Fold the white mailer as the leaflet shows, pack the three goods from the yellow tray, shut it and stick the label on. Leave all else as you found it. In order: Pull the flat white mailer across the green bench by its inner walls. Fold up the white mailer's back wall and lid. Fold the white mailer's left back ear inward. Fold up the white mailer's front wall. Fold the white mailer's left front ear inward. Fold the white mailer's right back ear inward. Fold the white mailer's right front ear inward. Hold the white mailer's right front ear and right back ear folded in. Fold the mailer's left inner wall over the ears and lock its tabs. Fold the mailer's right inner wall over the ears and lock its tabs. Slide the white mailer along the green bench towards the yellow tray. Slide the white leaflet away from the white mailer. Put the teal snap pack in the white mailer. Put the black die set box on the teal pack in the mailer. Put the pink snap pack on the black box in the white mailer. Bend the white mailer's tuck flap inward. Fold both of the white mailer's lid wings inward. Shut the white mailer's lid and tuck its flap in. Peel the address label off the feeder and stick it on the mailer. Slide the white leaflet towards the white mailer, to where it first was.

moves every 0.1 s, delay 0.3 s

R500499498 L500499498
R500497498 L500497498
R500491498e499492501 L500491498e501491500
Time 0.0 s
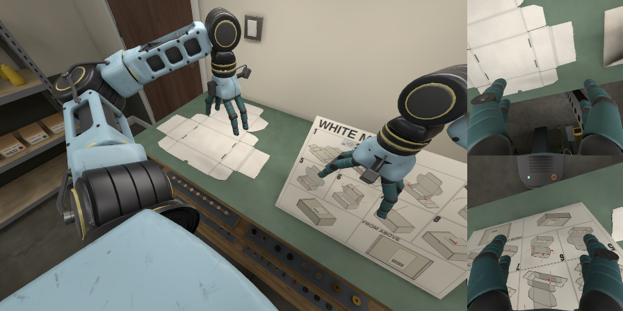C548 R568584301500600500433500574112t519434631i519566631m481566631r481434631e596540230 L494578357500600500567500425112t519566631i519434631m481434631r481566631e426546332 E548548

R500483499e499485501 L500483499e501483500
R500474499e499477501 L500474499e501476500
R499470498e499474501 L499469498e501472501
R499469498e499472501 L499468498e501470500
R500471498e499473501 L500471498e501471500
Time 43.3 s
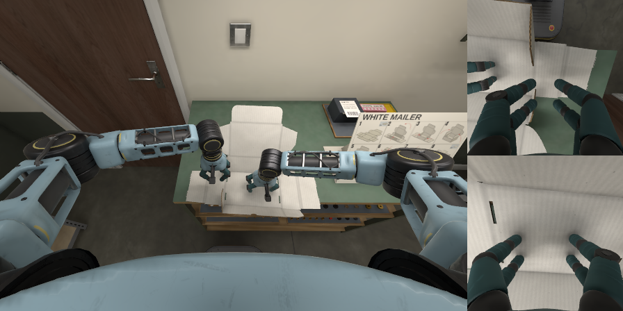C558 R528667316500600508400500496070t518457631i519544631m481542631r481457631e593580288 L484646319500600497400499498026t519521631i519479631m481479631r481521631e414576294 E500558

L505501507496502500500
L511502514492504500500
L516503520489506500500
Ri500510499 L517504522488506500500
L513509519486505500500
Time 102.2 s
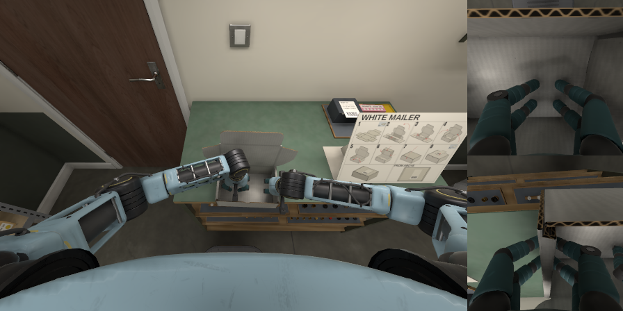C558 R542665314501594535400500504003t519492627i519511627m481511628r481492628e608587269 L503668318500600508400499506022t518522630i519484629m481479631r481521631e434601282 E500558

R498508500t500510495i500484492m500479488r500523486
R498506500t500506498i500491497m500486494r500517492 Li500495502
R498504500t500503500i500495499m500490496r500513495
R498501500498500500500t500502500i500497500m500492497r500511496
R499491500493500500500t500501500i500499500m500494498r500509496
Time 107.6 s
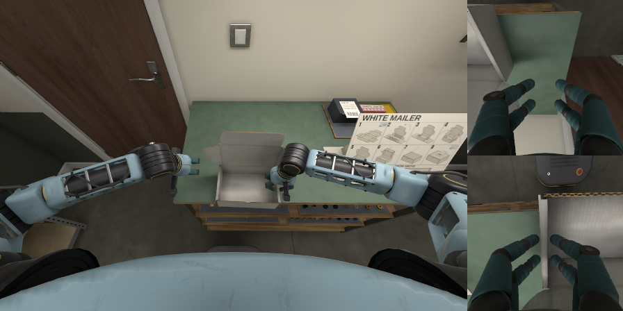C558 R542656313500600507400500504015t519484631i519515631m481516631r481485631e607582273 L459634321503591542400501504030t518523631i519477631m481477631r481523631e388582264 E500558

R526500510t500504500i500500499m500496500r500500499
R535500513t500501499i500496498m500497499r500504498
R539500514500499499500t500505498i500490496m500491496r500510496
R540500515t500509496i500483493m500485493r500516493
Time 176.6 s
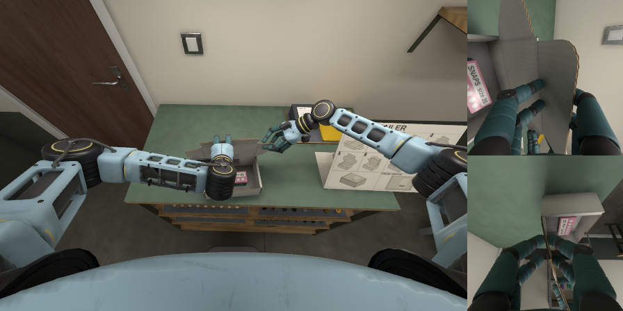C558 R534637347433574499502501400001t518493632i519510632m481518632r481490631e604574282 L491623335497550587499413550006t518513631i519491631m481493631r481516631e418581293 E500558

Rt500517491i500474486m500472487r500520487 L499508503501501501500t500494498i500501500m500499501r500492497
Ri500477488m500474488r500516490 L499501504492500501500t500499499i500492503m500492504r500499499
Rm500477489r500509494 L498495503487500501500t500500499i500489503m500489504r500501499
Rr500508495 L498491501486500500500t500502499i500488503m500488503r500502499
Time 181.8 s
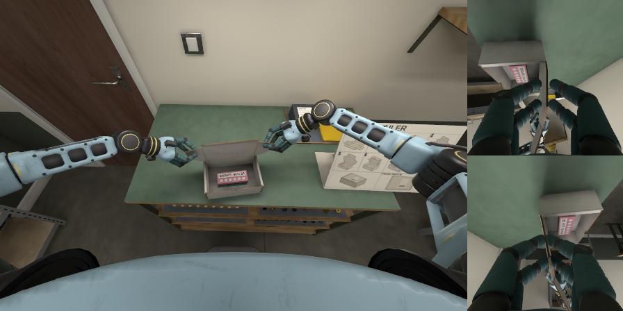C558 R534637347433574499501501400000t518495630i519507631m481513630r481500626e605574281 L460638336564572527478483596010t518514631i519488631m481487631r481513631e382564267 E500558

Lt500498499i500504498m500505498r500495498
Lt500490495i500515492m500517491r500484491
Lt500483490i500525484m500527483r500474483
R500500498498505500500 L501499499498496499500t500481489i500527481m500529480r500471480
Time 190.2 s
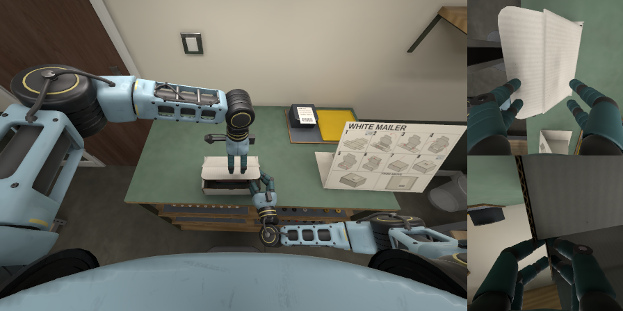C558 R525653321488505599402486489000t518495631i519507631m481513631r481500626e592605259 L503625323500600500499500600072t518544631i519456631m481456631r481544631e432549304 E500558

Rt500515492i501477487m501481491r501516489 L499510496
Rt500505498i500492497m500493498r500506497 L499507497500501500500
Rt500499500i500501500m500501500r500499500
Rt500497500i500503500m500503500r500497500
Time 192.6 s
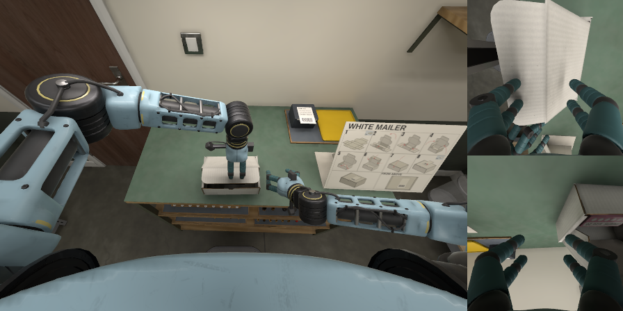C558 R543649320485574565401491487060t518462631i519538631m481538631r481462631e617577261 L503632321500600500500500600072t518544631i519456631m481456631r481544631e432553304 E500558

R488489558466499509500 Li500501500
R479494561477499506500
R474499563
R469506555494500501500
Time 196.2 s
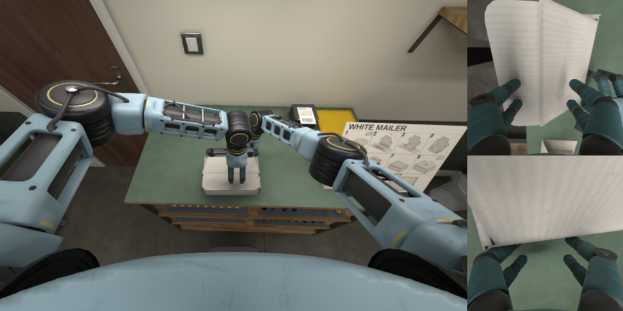C558 R510667355473596493404473501060t519462630i519538631m481538631r481462631e556582296 L503638320500600500499500600072t518544631i519455631m481455631r481544631e433555303 E500558

L499519506503500500500m500503501
L499519507505500500500
L500518506507500500500t500499500i500502501m500504501r500499500
L500514503510500500500t500489500i500512500m500513500r500489500e504502500
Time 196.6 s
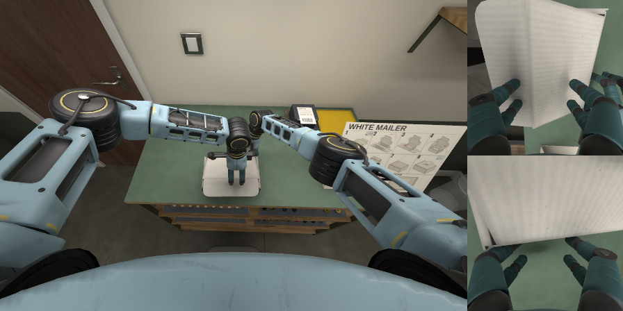C558 R510667355473596493404473501059t519462631i519538631m481538631r481462631e556582296 L503644321500600500499500600073t518544631i519455631m481455631r481544631e434559303 E500558

L500508499513500500500m500512500e503496501
L500504495515500500500t500495500m500511500r500495500
L500501492516500500500t500497500m500505500r500496500
L500500490516500500500t500497500i500503500m500503500r500496500
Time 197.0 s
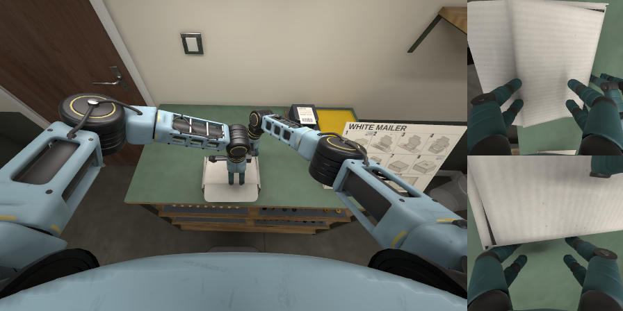C558 R510667355473596493404473501059t519462631i519538631m481538631r481462631e556582296 L503650323500600508499492600063t519539631i519460631m481459631r481540631e436561303 E500558

Rt499500500 L500500490516500500500t500492499i500509499m500508499r500489499
L500500490516500500500t500488498i500516497m500515497r500482497
L500500491516500500500t500502500i500498500m500498500r500501500
Rt500500499 L500500492513500500500m500493501
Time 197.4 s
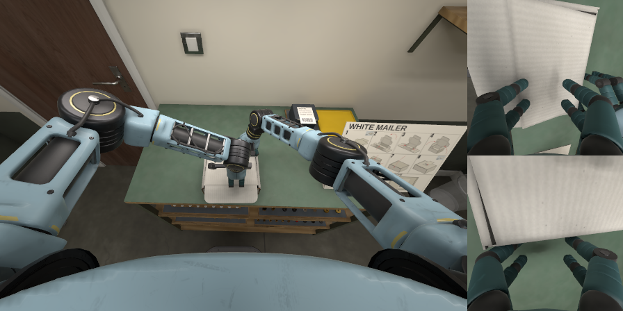C558 R510667355473596493404473501059t519462631i519538631m481538631r481462631e557582296 L503650322500597525499475597049t519533631i519468631m481468631r481534631e436559303 E500558

Lt500507501m500487502
Li500491501m500489501
Rt501499500 Li500493501m500491501
hold
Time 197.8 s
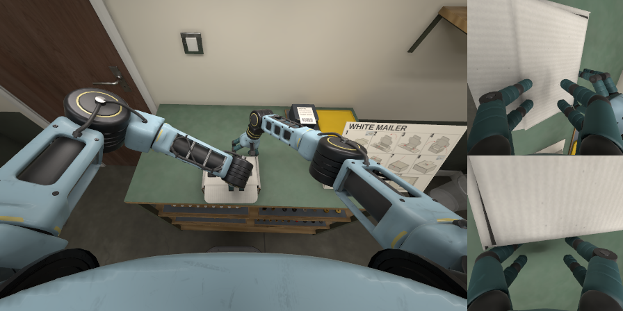C558 R510667355473596493404473501059t518462631i519538631m481538631r481462631e557582296 L503650319500591541499459591044t519532631i519472630m481472630r481530631e438559303 E500558

Lm500494500
hold
Li500499500m500496500
Rt500500501 Li500500501m500497500
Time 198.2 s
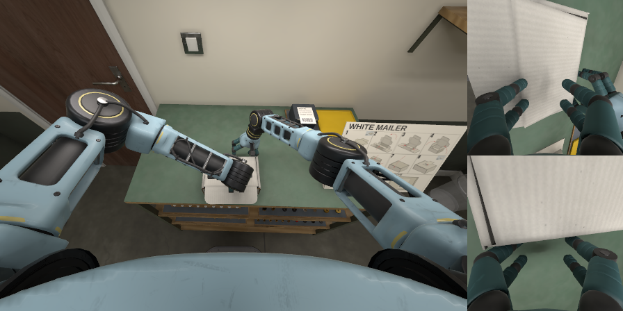C558 R510667355473596493404473501060t519462631i519538631m481538631r481462631e557582296 L503650319500591542499458591051t519533631i519465631m481465631r481533631e438560303 E500558

L500500497t500511500i500488500m500486500r500511500
L500501492500501500500m500484499
L500502487501501500500i500486499m500487499r500510500
L500505484502501500500t500504500
L500507483503500500500m500502500
L500510483503500500500i500497499m500505501
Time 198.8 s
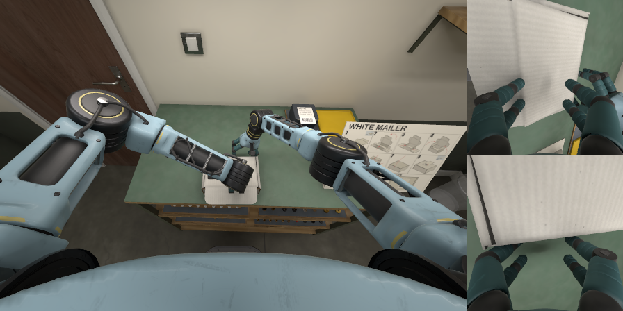C558 R510667355473596493404473501060t519462632i519538631m481538631r481462631e557582296 L503650319500591542499458591065t518540631i519459632m481456631r481539631e438560303 E500558

Rt499500499 L500512484504500500500m500506501
L499513487505500500500i500499500
L499514489506500500500i500503500m500502500
L499515491509500500500i500504501
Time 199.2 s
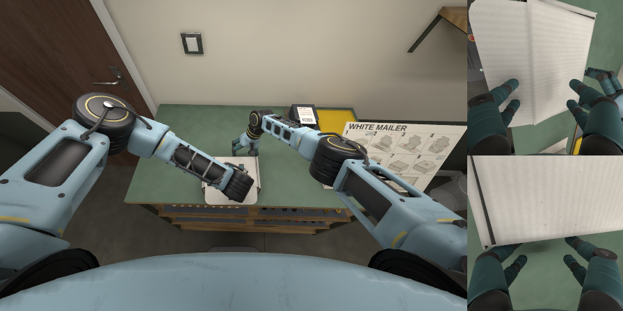C558 R510667355473596493404473501060t519462632i519538631m481538631r481462631e557582296 L503652314500590544500456590075t518544631i519453631m481451631r481544631e440562303 E500558

Rt501500500 L499515494511500501500
L500514497513500500500
L500512502514500500500i500502500m500497500
L500510506514500500500i500501500m500496500
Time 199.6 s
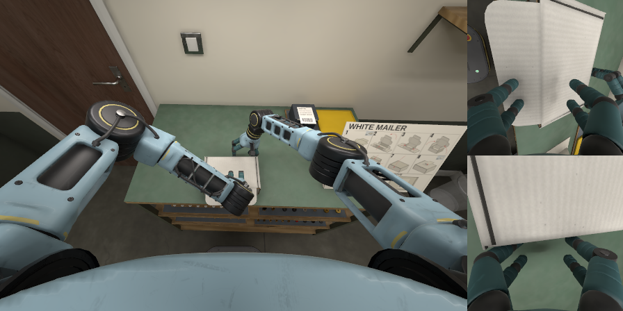C558 R510667355473596493404473501060t518462631i519538631m481538631r481462631e557582296 L502656310500587550499450587075t518544631i519453631m481458631r481544631e442566302 E500558

L500508510513500500500e508516494
L500506512511500500500m500496500e503515494
Rt500500501 L500505513509500501500e500513495
R500500499 L499505513m500498501
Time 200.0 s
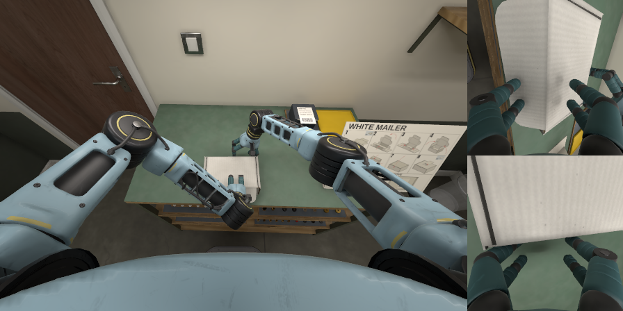C558 R510667355473596493404473501060t519462631i519538631m481538631r481462631e556582296 L503660311500579561499439579072t518544631i519456631m481458631r481544631e447571301 E500558

L499505511
L499505510504499500500i500504501
Rt501502500i500501500 Li500505501m500502502
Li500506501
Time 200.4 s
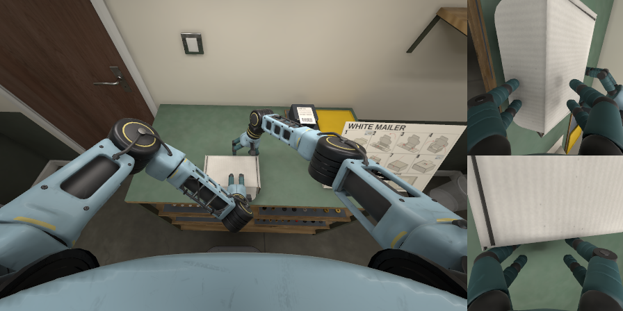C558 R511667356473596494404473500060t518461631i519538631m481538631r481462631e556582297 L503661313500574567500433574075t518544631i519453630m481453630r481544631e447574301 E500558

L499505508m500503503
L499502503504499500500i500507502m500504503e499508497
L499498497503499501500i500508502e494511496
L499495498501499501500i500508501m500505502e492509497
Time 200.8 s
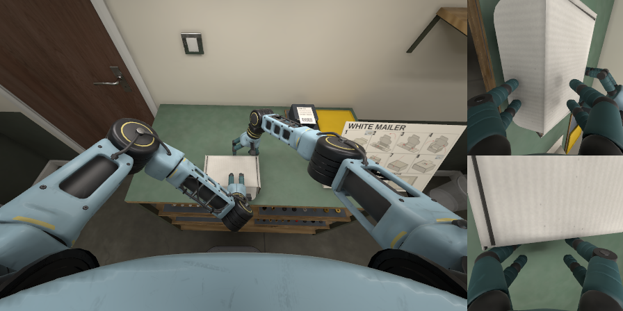C558 R511667356473596494404473500060t518461631i519538631m481538631r481462631e556582297 L503660313500575566500434575076t518544631i519453630m481453630r481544631e446574301 E500558

L499493501499499501500
Rt501502499 L499493505497499500500i500506500
L499493507495499500500m500505500
L499494509493500500500
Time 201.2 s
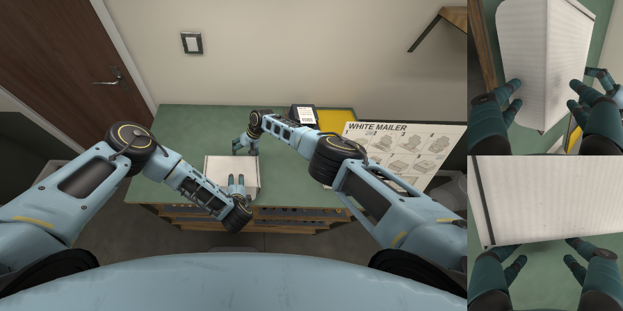C558 R511667355473596493404473501060t519462631i519538631m481538631r481462631e556582296 L503659311500575566500434575072t518544631i519456632m481454632r481544631e444576299 E500558

Rt500501500 L500493511492500500500i500502500
L500489513490500500500m500505499
L499485514488500500500i500501500
L499482514486500500500
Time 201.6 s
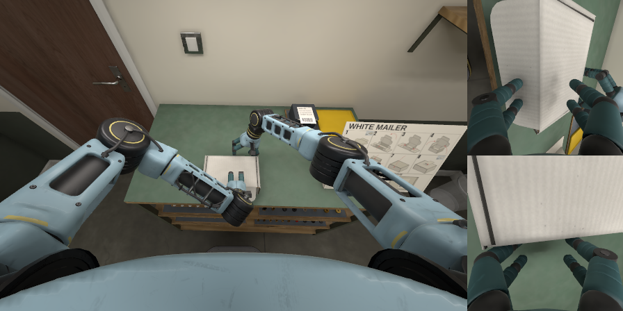C558 R511667355473596493404473500059t519462631i519538631m481538631r481462631e557582296 L503657313500580560500440580070t518544631i519458632m481455632r481544631e441574300 E500558

L499481514484500500500i500501500
L500481513483500500500i500499500
L501481513482500499500i500498500m500499500
Rt499500500 L500483513482500499500i500497500m500498500
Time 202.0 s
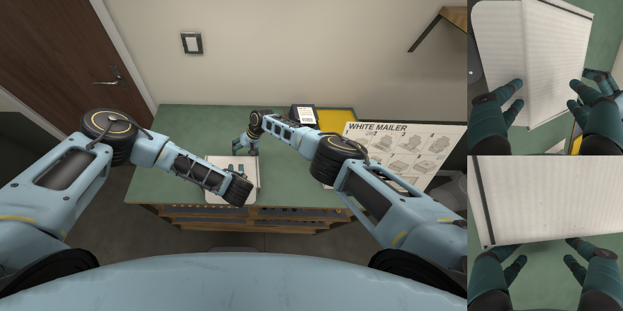C558 R510667355473596493404472501059t519463631i519538631m481538631r481462631e557582296 L502653317499587548500452587069t518544631i519459632m481458631r481544631e437569301 E500558

Rt500499500 L500485514484500499500m500497500
Ri500501501 L500490513486500500500m500497500
L500495511489500500500
L501498507492500500500m500499500
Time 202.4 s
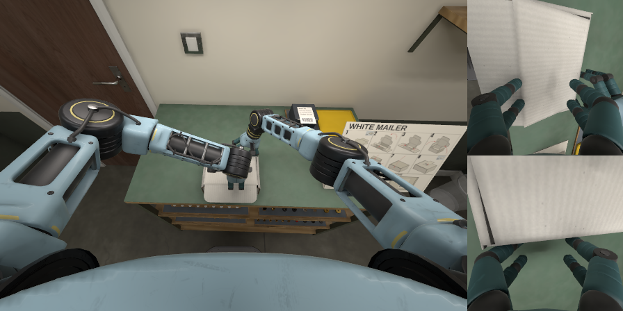C558 R510667355473596493404473501059t518463631i519538631m481538631r481462631e557582296 L502648321500595530500470595071t518544631i519457632m481458631r481544631e434564302 E500558

hold
Ri500499500
Ri500499499
hold
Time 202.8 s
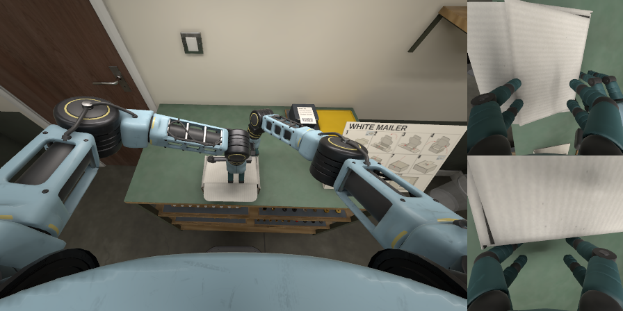C558 R510667355473596493404473501061t519462631i519539632m481538631r481462631e557582296 L503646324500598518500482598072t518544631i519456632m481456631r481544631e433563302 E500558

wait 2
L499498490503500500500t500511500i500488500m500489500r500511500
L497497481506500500500t500519500i500481500m500481500r500519500
L496496473508501499500
L496496470508501500500i500489499
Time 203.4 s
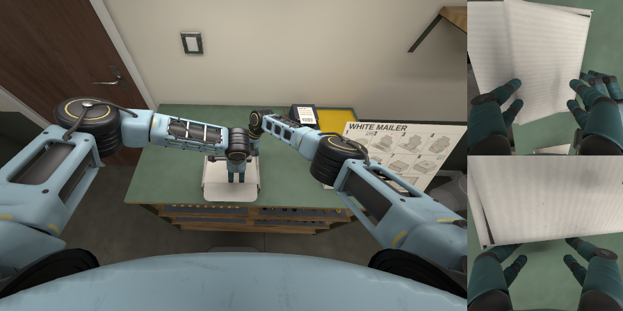C558 R510667355473596493404473501060t519462631i519538631m481538631r481462631e557582296 L503646324500599517500483599072t518544631i519456632m481456631r481544631e433563302 E500558

L496497470508501500500e498497500
L497498470508501500500e501499500
L498501472508501500500e504502500
L499505475508501500500e506505500
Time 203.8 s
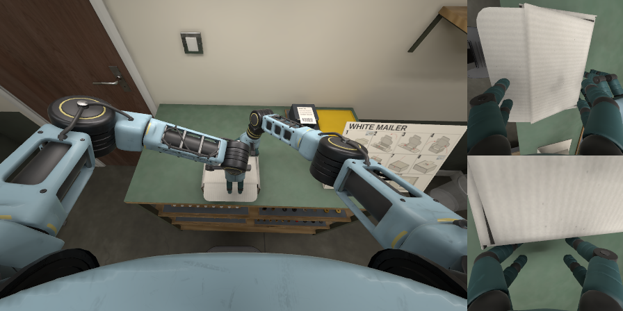C558 R511667355473596493404473501060t519462631i519538631m481538631r481462631e557582296 L502645317500597526500474597109t518563631i519438632m481438631r481562631e431562302 E500558

L499510478507500500500
L499512482506500500500
L499514488504500500500
Rt500500501 L500514494503500500500
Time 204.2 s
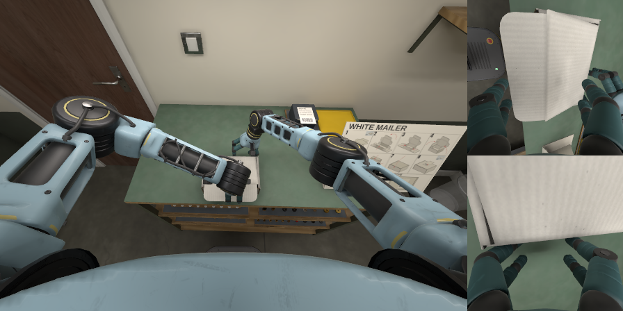C558 R510667355473596493404473501060t519462631i519538631m481538631r481462631e557582296 L501646309501594535501465594110t518563631i519437631m481437631r481563631e432562302 E500558

L500515499
L500514501
L500510504
L500507507
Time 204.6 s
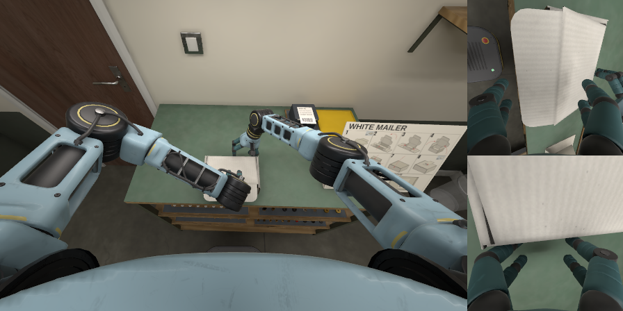C558 R510667355473596493404473501060t519462631i519538631m481538631r481462631e557582296 L501650305501592539501461592110t518563631i519437631m481437631r481563631e434566302 E500558

Rt499500499 L500502510
L500500511
L500498511
Rt501500500 L500496510
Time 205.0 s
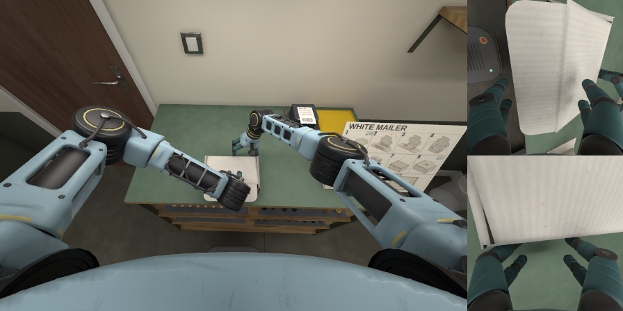C558 R510667355473596493404473501060t519462632i519538631m481538631r481462631e557582296 L501654307501592539501461592110t518563631i519437631m481437631r481563631e435568301 E500558

Rt501500500 L500496510
L500496511
L500496512i500502501
L500496512i500503501m500503501
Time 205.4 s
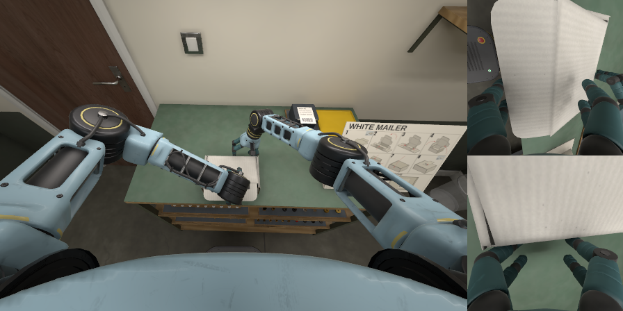C558 R511667355473596493404473501060t518462631i519538631m481538631r481462631e557582296 L501653311501592539501461592112t518563631i519435631m481435631r481563631e434567302 E500558

L500497509i500504502m500504502
L500498506i500505502m500505502
Li500506502m500506502
Li500507502m500507502
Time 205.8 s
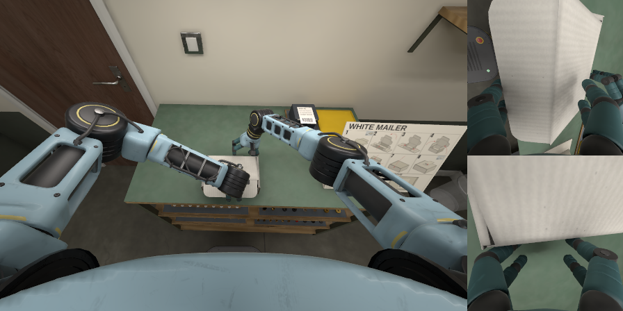C558 R511667355473596493404473501060t519462631i519538631m481538631r481462631e557582296 L501652314501592539501461592112t518563631i519434630m481434630r481563631e434566302 E500558

Li500507502m500507502
Ri500500501 Li500507502m500507502
Lm500507502
hold
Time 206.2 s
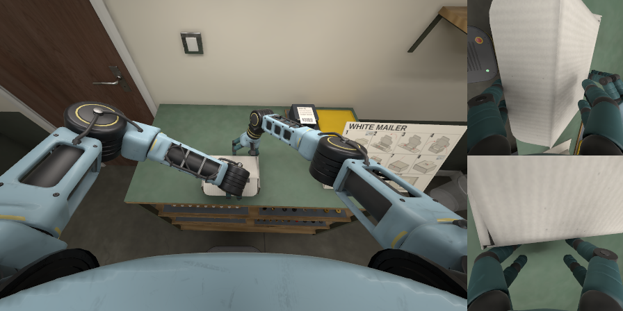C558 R511667355473596493404473501060t519462631i519538631m481538631r481462631e557582296 L501652315501592539501461592112t518563631i519435631m481435630r481563631e434565302 E500558

hold
L500499505500500500500m500506502
L500499509t500498500i500504501m500504501r500499500
Ri500501500 L500499513499500500500t500494502i500511503m500511503r500491503
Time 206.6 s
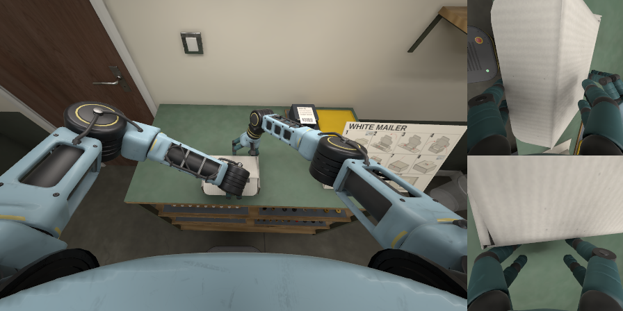C558 R511667355473596493404473501060t519462631i519538632m481538631r481462631e557582296 L501652315501592539501461592110t518563631i519437631m481437631r481563631e434565302 E500558

L500499513r500490503
L500500514497500500500
Ri500500499 L500500513496500500500
L500501513495500500500
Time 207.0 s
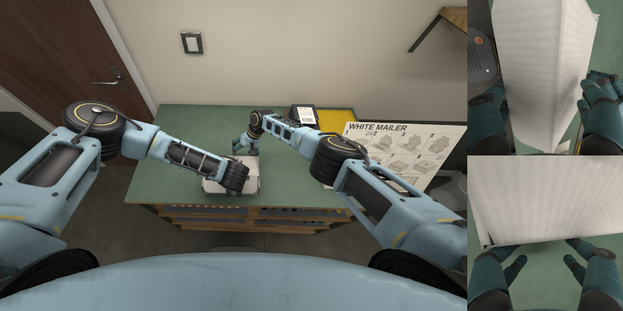C558 R511667355472596493404472501060t519462631i519538632m481538631r481462631e557582296 L501652317501593538502462593104t518560632i519439632m481439631r481559632e434565302 E500558

L500502513494500500500
L500502513494499500500
L500502513494500500500
Rt500500501i500501500 L500502512495500500500
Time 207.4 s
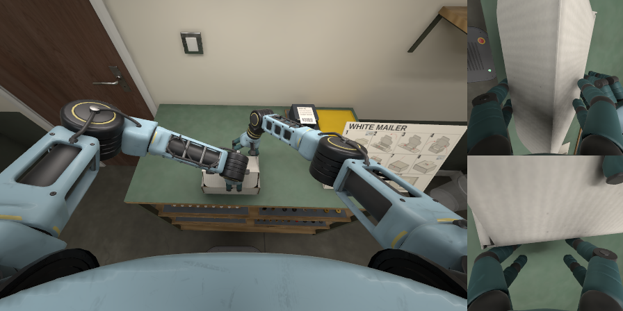C558 R511667355473596493404473501060t519462631i519538631m481538631r481462631e557582296 L501652322501594533502467594097t518557633i519444633m481444633r481554634e433564302 E500558

L500502512496500500500t500499500i500504501m500505501r500497500
Lt500497500i500507501m500507501r500495500
Lt500496500i500508501m500509501r500494500
Lt500495500i500510501m500510501r500493500
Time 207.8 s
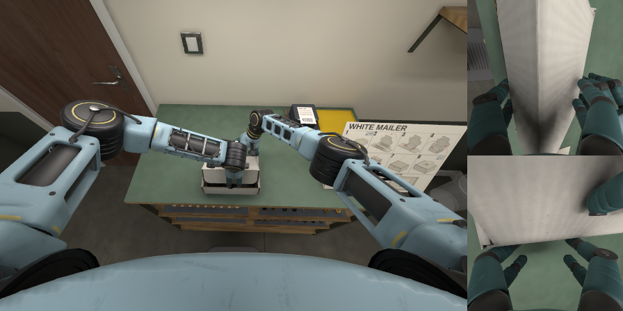C558 R511667355473596493404473501060t519462631i519538631m481538631r481462631e557582296 L501653326500596527502473596097t518557633i519445633m481444633r481554634e434564302 E500558

Rt500500499 Lt500495500i500511500m500511500r500491500
L499500500t500494500i500512500m500512500r500489500
Lt500493500i500512500m500513500r500487500
Lt500491499i500512499m500513499r500484499
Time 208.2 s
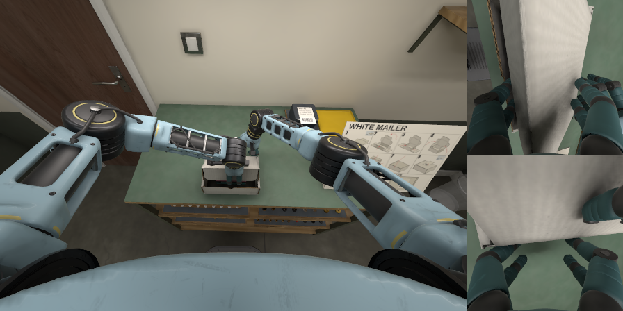C558 R511667355473596493404473501060t518462632i519538631m481538631r481462631e557582296 L501653327500597526502474597086t518552633i519450634m481450634r481550634e434565302 E500558

L500500498499500500500t500491499i500511499m500511499r500483499
Lt500492500i500510499m500510499r500484500
Lt500495500i500506499r500487500
Lt500501500i500498500m500499500r500495500
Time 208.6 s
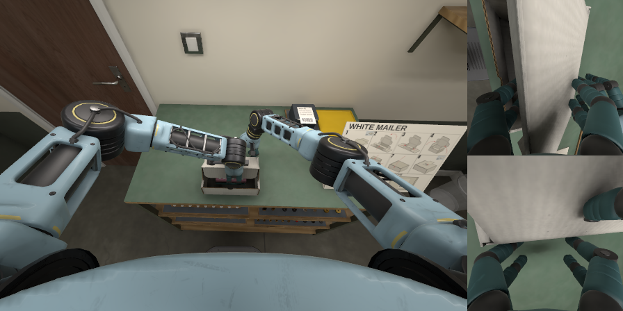C558 R510667355473596493404473501060t518462631i519538631m481538631r481462631e557582296 L501653328501596526501474596070t518546633i519460633m481460633r481545633e434565302 E500558

Ri500499500 Lt500505500i500492500m500493500r500500501
Lt500506500i500491500m500491500r500502500
Lt500506500i500491500m500491500r500504500
Lt500507498i500490498m500491498r500508498
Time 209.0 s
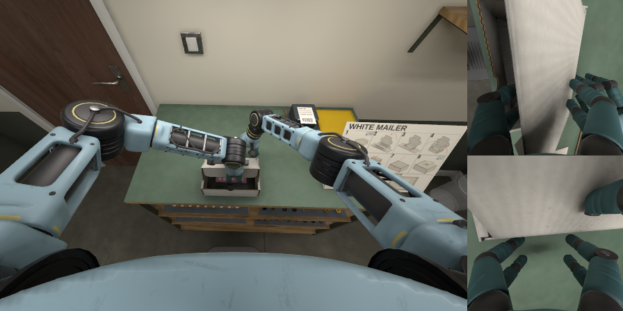C558 R511667355473596493404473501060t518462631i519538631m481538631r481462631e557582296 L501653328501596526501474596066t518544632i519462633m481462633r481543632e434565302 E500558

Lt500504499i500490498m500490498r500509498
Lt500502499i500492498m500492498
Li500495499
Li500497499m500497499r500501500
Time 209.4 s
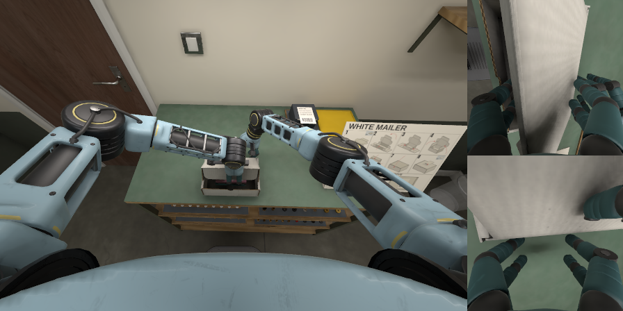C558 R510667355473596493404473501060t518462631i519538631m481538631r481462631e557582296 L501653328501597525502475597086t518552632i519450632m481450632r481549632e434565302 E500558

Lm500499500r500499501
Li500501500m500501500r500499500
Ri500501500 Li500502500r500499500
Li500503501m500503501
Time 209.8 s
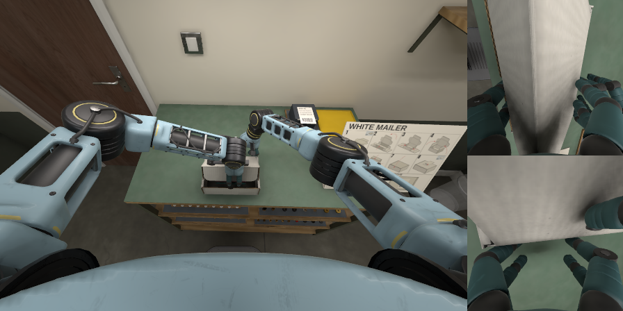C558 R510667355473596493404473501060t518462631i519538631m481538631r481462631e557582296 L501653327500597525502475597094t518553631i519443630m481443630r481554631e434565302 E500558

L500501500498500500500i500504501m500504501
L500502500497500500500i500504501m500505501
L500502499495500500500i500504501
Ri500501501 L500502499495500500500i500504501m500504501
L500503499494500500500i500504501m500504501
